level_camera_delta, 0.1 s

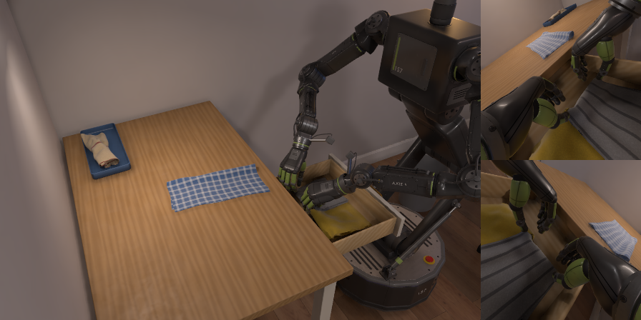R 170 953 1091, 4 99 -13, -60 -8 -80, 22, tips 15 28 124, 21 66 126, 4 66 125, -13 66 122, -28 68 109. L 217 944 988, -12 96 23, 99 14 -4, 23, tips 15 -28 125, 21 -66 125, 4 -65 125, -13 -66 122, -27 -68 109. Base. Camera 1672, -2 60 80, 100 4 0

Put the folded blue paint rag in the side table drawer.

R501489501500500500501t500499500i500501500m500501500r500500500l500500500 L501490500500500500501t500500500i500500500m500500500r500500500l500500500 B500500500
